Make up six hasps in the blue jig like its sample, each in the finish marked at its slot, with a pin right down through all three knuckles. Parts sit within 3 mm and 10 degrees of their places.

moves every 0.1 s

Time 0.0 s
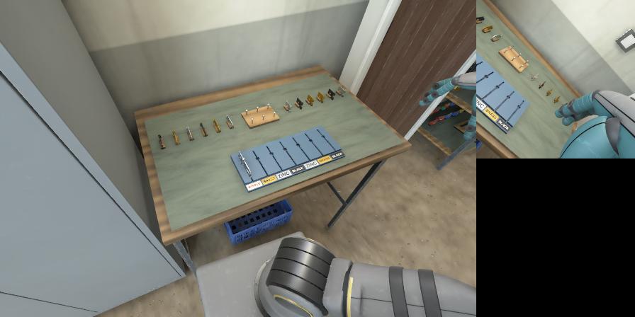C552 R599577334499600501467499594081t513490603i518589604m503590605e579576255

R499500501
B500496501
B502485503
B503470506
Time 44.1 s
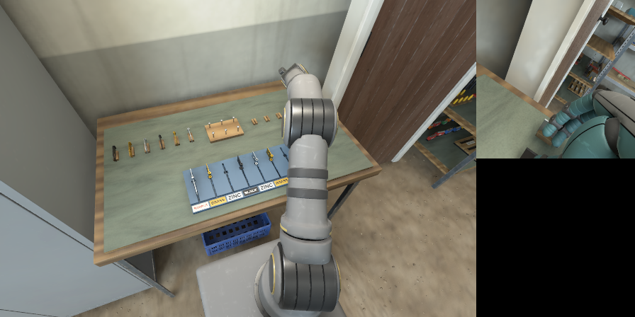C552 R562638425496595532594493533020t513523605i520556605m505556605e530573326

hold
hold
hold
R502505501t500503500i500497500m500498500
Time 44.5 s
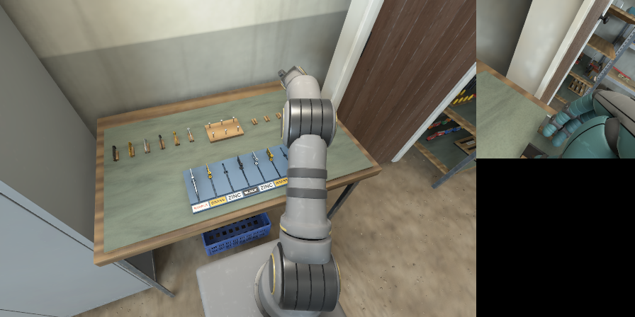C552 R562640425496595532594493533020t513523605i520556605m505556605e529573326

R504510502t500505500i500495500m500495500
R504513502t500505500i500495500
R503512501t500505500i500494500m500495500
R501509500t500505500i500494500m500495500
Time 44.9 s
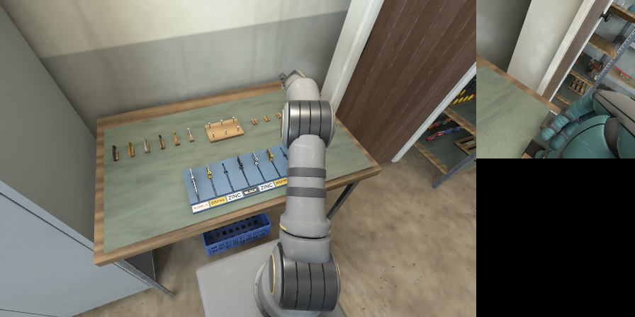C552 R563644426496595532594493533009t513529605i520550606m505550605e530575327

Rt500505500i500494500m500495500
Ri500494500m500495500
Rt500499500i500495500m500495500
Rt500501499m500497500
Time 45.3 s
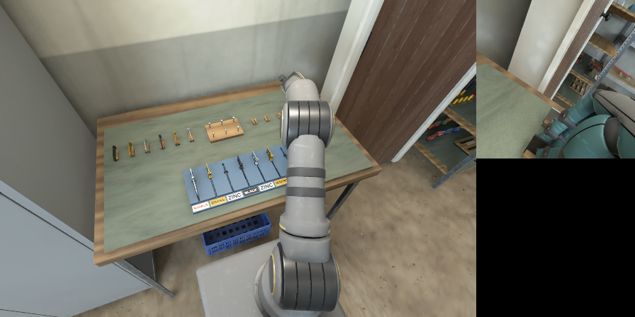C552 R563645426496595532594493533001t513530605i521544606m505544605e530575327

R501499500t500506498i499498499m500499499
R500492500t501511497i498497498m500499498
R499484499t501513496i498496498m500498498
R497471493
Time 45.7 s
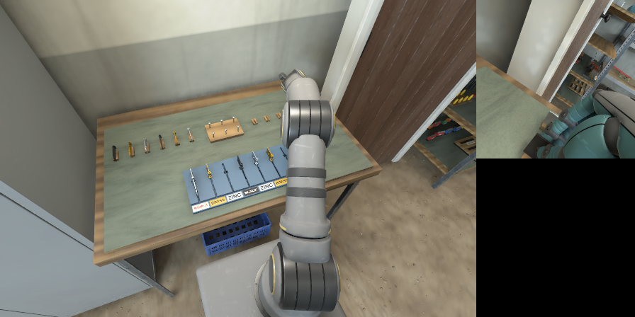C552 R563642426496595532594493533000t513533604i520544606m505544604e530574327

R492464483i499494497m500497498
R484470467m500496498
R477481453
R471491443i498495498
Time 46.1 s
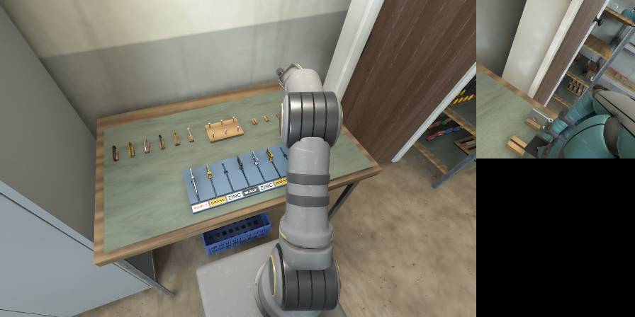C552 R557633415496594533594492533000t513533604i520543605m506544604e527564319

R470496438
R469499436
R469500436
R469500436
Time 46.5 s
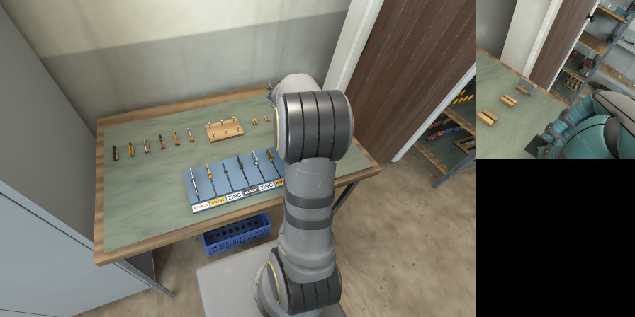C552 R549633398496594533594492533000t513533604i519543605m506544604e521553304

R469501437
R471502439
R473504445
R480508458
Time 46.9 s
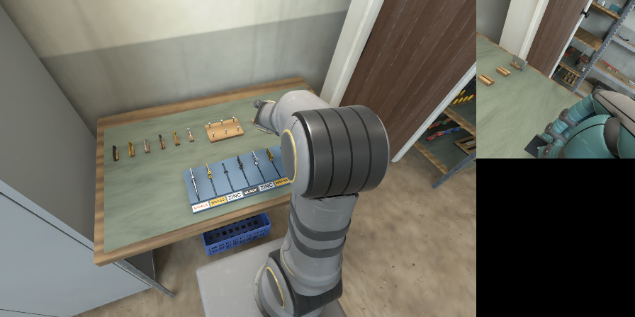C552 R539633379496594533594493533000t513533604i519543605m506544604e522547289

R487512473
R493511486
hold
hold
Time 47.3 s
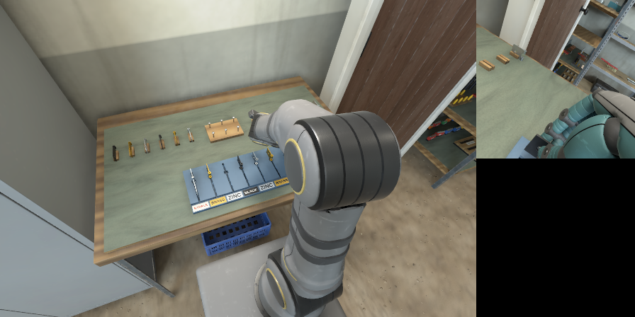C552 R535636372496595532594493533000t513533604i519543605m506544604e523546285

R500501500499500500500
Ri499495499m499495498
hold
hold
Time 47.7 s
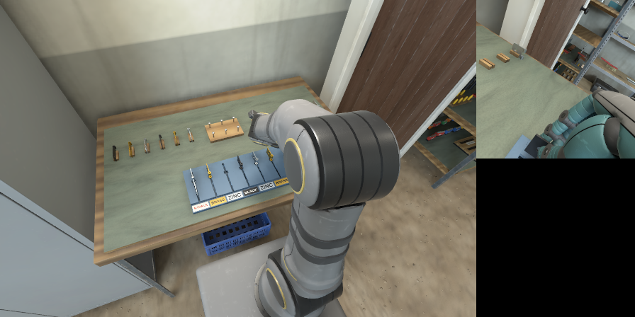C552 R535637372496595532594493533000t513533604i520544606m505544604e522546285

R501504502496503502500
R501508502492505503500
R501511502492505503500
R500511502
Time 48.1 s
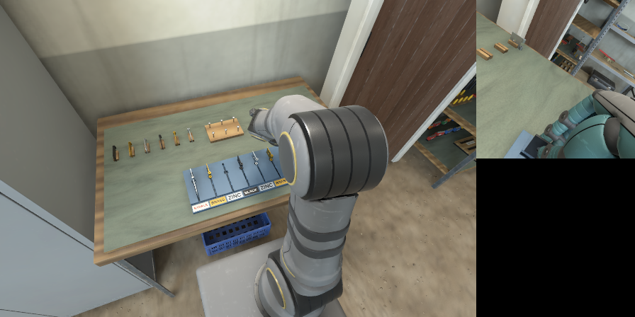C552 R536639372495597526596498529000t513533604i520543606m505544604e521547288

R500510501
R500510501
R501509500
R500508500
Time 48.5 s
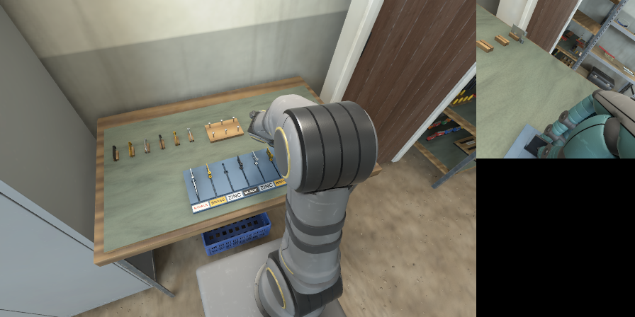C552 R536642372494597525596498528000t513533604i520543606m505544604e520547291

R500505500
hold
hold
hold
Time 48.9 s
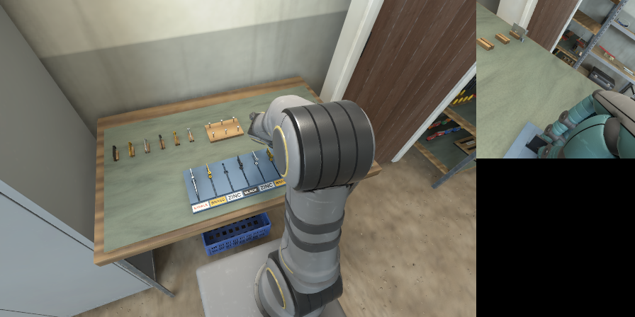C552 R536643372494597525596498528000t513533604i520543606m505544604e520548292

Rt501505499i500498499m500498499
R500499501t499500500i500499500m500499500
Rt500499500i500501500m500501500
R500497501t500499500i500502500m500502500
